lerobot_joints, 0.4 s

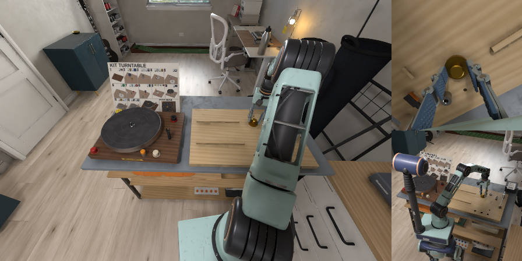R joints 29 47 0 75 0 58 -1, 557 -291 59, 0 0 -100, 48 88 0, 44. Torso joints 356. Base. Camera -2 124 640, 66 -9 -74, -14 -99 0
{"j1.pos": 28.7, "j2.pos": 47.5, "j3.pos": -0.3, "j4.pos": 75.0, "j5.pos": 0.3, "j6.pos": 57.5, "j7.pos": -0.5, "grip.pos": 32, "t1.pos": 355.5, "forward.pos": 0.0, "left.pos": 0.0, "turn_left.pos": 0.0}

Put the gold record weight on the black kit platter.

{"j1.pos": 28.7, "j2.pos": 47.5, "j3.pos": -0.3, "j4.pos": 75.0, "j5.pos": 0.3, "j6.pos": 57.6, "j7.pos": -0.5, "grip.pos": 13, "t1.pos": 355.5, "forward.pos": -0.2, "left.pos": 0.2, "turn_left.pos": 0.0}
